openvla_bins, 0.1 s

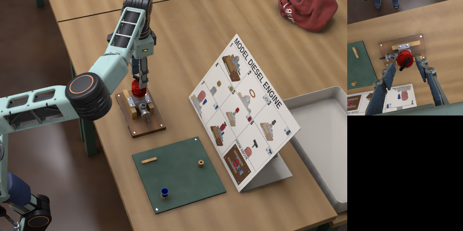R -111 -130 1678, -5 64 77, -41 -71 57, 55. Base. Camera 1382, 5 -64 -76

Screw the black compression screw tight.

128 128 128 129 106 103 102 128 128 128
